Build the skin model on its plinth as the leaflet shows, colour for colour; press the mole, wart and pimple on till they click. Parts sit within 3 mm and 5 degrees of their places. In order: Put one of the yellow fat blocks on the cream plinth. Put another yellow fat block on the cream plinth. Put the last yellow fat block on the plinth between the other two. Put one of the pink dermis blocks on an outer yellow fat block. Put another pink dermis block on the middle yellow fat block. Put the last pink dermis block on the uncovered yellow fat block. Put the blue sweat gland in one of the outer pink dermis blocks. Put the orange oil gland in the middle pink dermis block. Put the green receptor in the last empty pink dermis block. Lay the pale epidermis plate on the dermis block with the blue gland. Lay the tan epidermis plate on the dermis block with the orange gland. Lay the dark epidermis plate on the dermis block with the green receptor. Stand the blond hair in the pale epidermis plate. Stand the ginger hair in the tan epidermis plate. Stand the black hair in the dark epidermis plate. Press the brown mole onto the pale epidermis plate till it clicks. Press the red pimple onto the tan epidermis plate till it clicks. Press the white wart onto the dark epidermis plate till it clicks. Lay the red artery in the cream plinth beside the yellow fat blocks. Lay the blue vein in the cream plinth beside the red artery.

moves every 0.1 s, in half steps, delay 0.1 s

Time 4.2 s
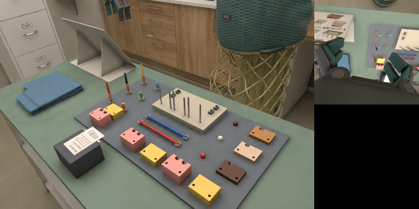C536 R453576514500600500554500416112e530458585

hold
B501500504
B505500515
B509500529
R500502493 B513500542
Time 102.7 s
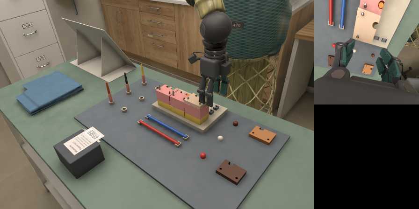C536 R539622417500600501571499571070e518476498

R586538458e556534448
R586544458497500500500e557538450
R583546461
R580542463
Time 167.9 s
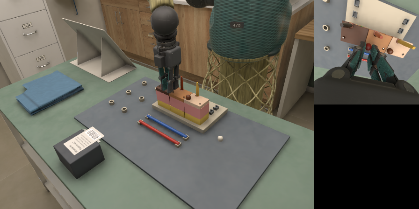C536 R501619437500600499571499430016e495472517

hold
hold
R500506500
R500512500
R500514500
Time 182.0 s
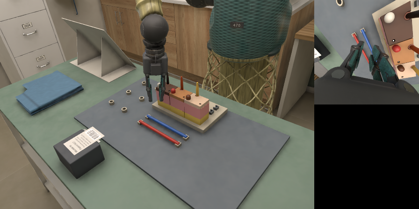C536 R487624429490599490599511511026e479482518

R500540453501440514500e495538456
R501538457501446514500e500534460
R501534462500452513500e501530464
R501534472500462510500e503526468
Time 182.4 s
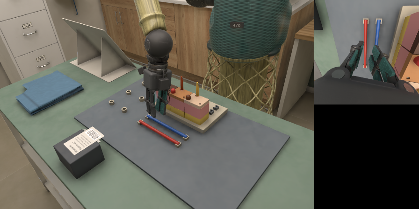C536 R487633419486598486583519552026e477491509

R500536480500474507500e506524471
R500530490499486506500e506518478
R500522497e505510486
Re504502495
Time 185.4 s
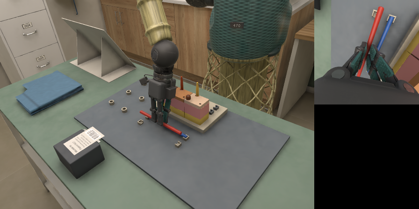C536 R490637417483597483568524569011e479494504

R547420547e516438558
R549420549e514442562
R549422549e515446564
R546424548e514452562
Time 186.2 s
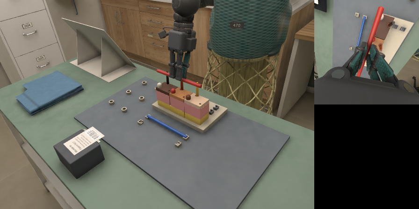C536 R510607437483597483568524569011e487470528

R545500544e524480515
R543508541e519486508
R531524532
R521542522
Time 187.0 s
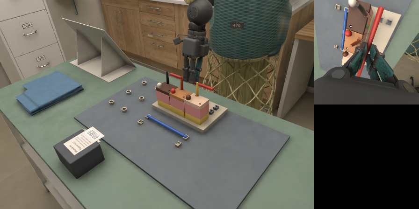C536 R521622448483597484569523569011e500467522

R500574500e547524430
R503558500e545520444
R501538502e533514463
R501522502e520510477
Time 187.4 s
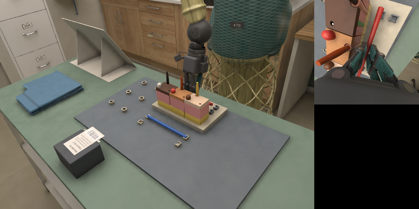C536 R521637448484597484569523569011e509473507

R500510500e510504490
Re503502498
hold
hold
hold
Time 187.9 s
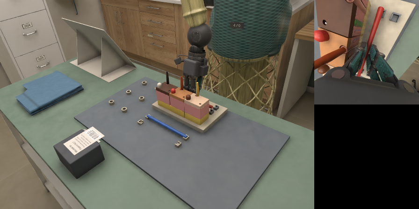C536 R521639448483597483568524569011e512474504

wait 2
R498504501
R500510503
R500516503
R500516500
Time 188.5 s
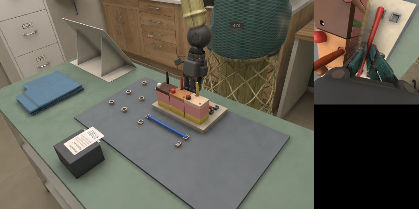C536 R521641448484597483568524569011e513474503

R500514500
R500512500
hold
R501502502
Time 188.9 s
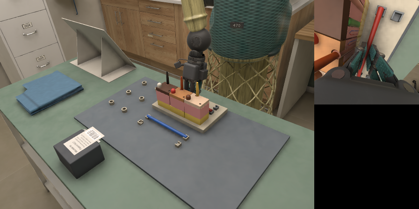C536 R521644448483597483569523569011e516476500

hold
hold
hold
R500500500500500500510
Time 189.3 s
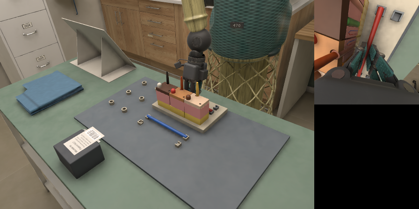C536 R521644448483597483568524569011e517476499

R500500500500500500508
hold
hold
hold
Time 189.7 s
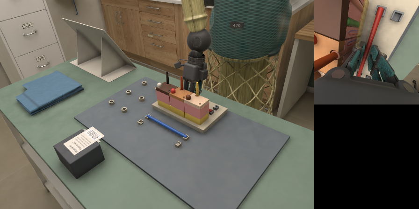C536 R521644448484597483568523569019e517476499

hold
R500486500
R500468500
R500442500e453474555
R500420500e437466577
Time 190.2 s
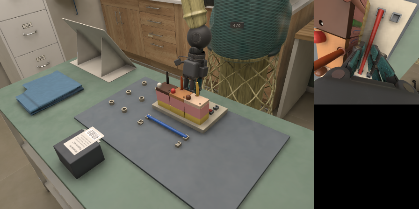C536 R521639448483597483568524569019e514474502

R500402500e432466593
R500396500500500500500e436468598
R499400498e441476589
R491410492502500499507
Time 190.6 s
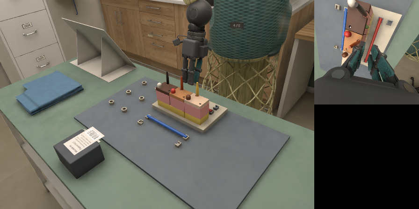C536 R521618448483597483568524569019e501467522

R472438469506500495500
R452468446510500490500
R438498434513500488500
R433516430513500488500e417572469
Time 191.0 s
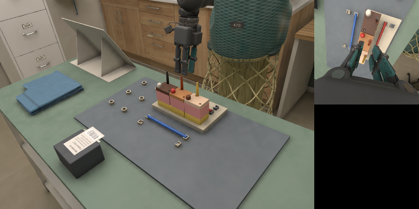C536 R513606440488599488569517570026e487469532

R435528433512500489500e429576461
R441536437510500490500e443572457
R449542445508500491500
R459546455505500494500
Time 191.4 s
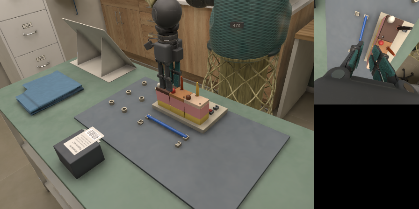C536 R499612426497600497570504571026e471485524

R473552470502500496500
R486562485502500499500
R494578495500500500500e493538463
R499586498e494540462
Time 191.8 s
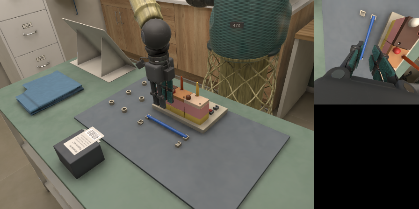C536 R494625421500600500570500571026e466496515

R500578500e499534466
R503562500e503528470
R501540502
R501524502
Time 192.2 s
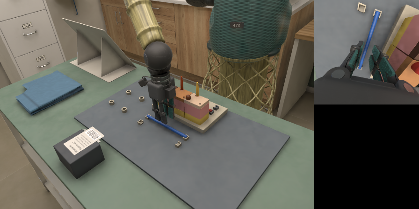C536 R494641421500600500570500571026e466504507

hold
hold
hold
hold
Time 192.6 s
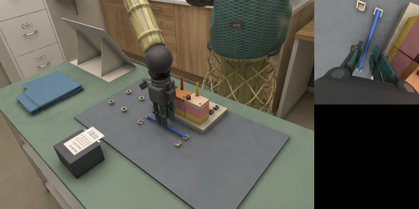C536 R494643421500600499570500571026e466505506

R500500500
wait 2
R502506499
R499514498
R499524498
R500530500
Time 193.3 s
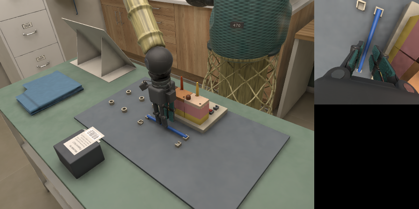C536 R494645420500600499570500571026e466507505

R500526500
R500516500
hold
hold
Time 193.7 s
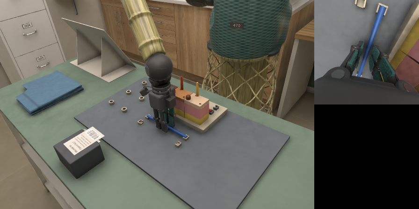C536 R494650420500600499570500571026e466509503

R501500502500500500474
hold
hold
R502498499
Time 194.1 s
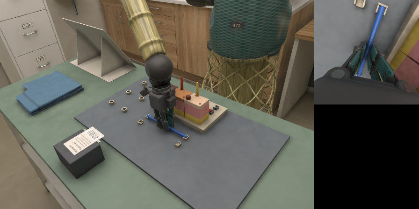C536 R494650421500600499570500571011e466509503

hold
hold
R500500500
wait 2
R500488500
R500472500
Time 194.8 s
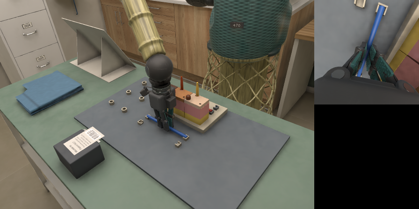C536 R494650421500600500570500571011e466509503

R502446499e495478526
R502424499e495468536
R500410500e498460541
R502404503e499456543
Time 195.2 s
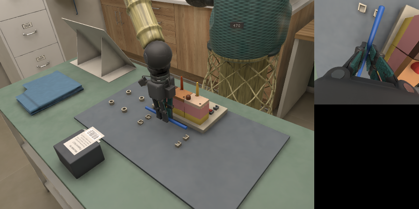C536 R494637420500600499570501571011e466504508

R516412515e505454544
R533424530e509452543
R549440549e515452544
R556450558e518452541
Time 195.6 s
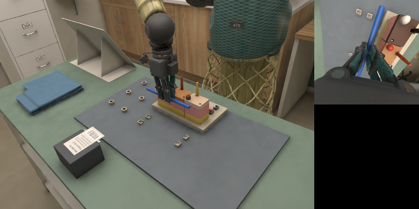C536 R499618425500600499570501571011e467493518

R553452555e517458540
R545452547
R541466542
R544482542
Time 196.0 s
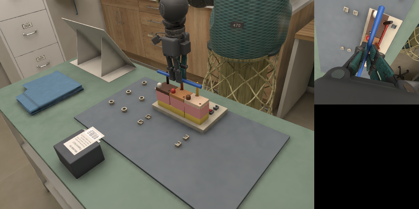C536 R511608438500600499570501571011e472481529

R550492550
R553498555e516478518
R551502552
R541510542
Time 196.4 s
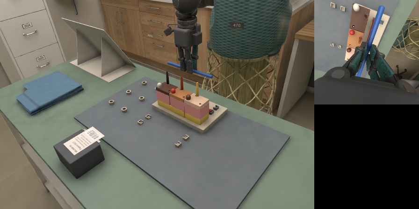C536 R521607448500600499570501571011e475477532

R529526528
R519544518
R509562508
R504574502e509524448
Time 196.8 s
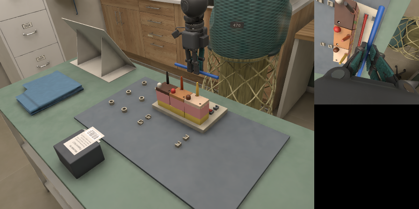C536 R526614453500600499570500571011e479475530

R503582500e509530441
R500584500
R500572500
R500556500
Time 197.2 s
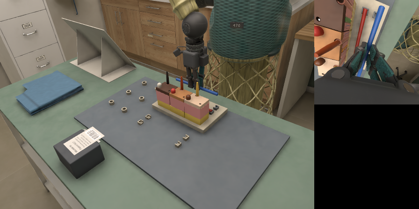C536 R526634453501600500570500571011e483482514

R501536502
R501522502
R500508500
hold
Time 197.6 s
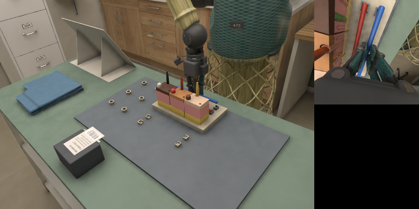C536 R526640453500600500570500571011e485484510

hold
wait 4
R501506502
R501514502
R500518500
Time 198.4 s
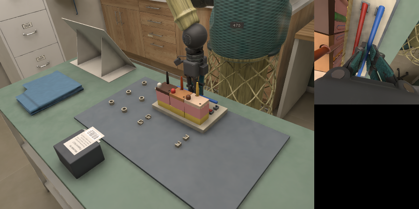C536 R526640453500600499570500571011e485484509

R500516500
R500514500
R500512500
R503508500
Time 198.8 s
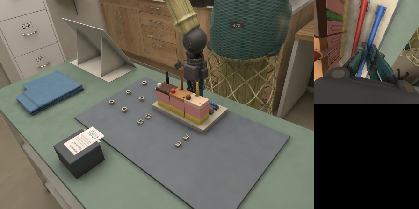C536 R526644453500600499570500571011e487486506

R502502499500500500500
R500500500e494504502
Re494504502
hold
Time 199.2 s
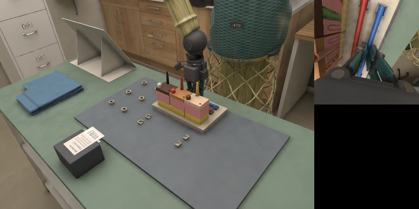C536 R526645453500600500570500571011e487486505

hold
R501498502500500500510
R500498500500500500508
hold
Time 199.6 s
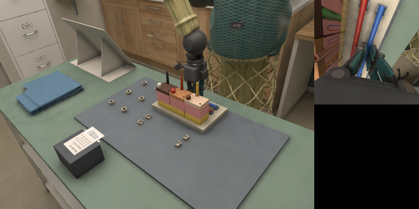C536 R526645454500600500570500571011e487486506

hold
hold
R501500502
hold
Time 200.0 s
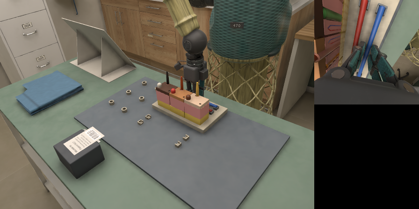C536 R526645453501600500570500571019e486486506

hold
hold
R502488499
R502472499500500500521
R506450501
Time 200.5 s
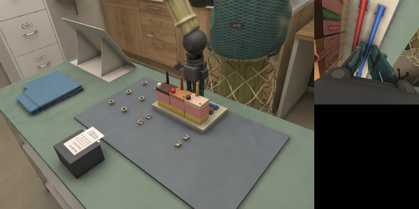C536 R526643453500600500570500571019e486485508

R510432503
R520416503e487466557
R528408504e490466560
R531406504e494466559
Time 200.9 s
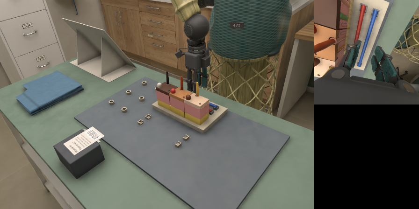C536 R530627454500600499570500571040e484477520

R534404505e497468557
R534404505e501470554
R531404504e502472553
R530410503e501476549
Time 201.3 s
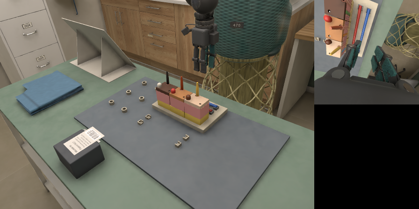C536 R536609455500600499570501571040e484472530

R527418502e504480542
R524432502e502486533
R518446501
R513464500
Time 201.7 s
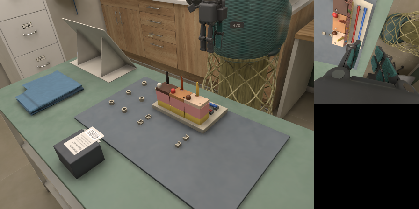C536 R541590456500600499570501571040e485467540

R507478500
hold
hold
R500500500
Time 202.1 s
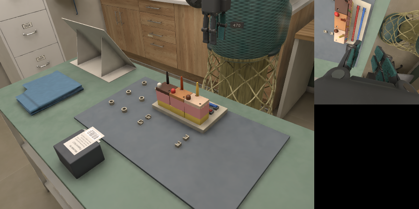C536 R543585456500600499570500571040e486465542

hold
hold
hold
hold
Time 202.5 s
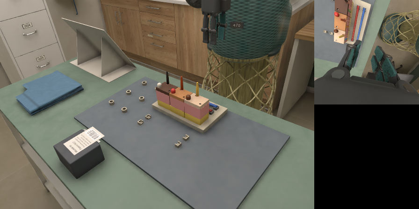C536 R543585456501600500570500571040e486465542

hold
hold
hold
hold
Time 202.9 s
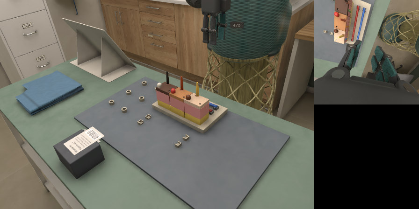C536 R543585456501600500570500571040e486465542

done
